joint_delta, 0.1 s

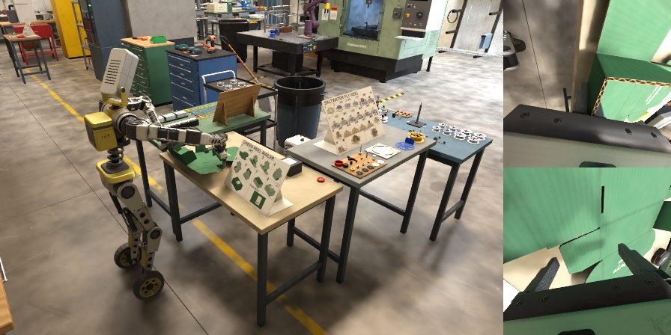R joints 82 44 -108 73 113 -46 20, 550 -216 76, 18 41 -90, 0 91 41, 110. L joints 79 25 -112 120 44 -65 15, 360 19 74, 33 -21 -92, 94 -2 34, 3. Torso joints 467. Base. Camera -506 -1920 1120, 54 69 -48, 79 -61 0

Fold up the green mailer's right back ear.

R478490503486495516491501 L499501500500500502498497 B500500500
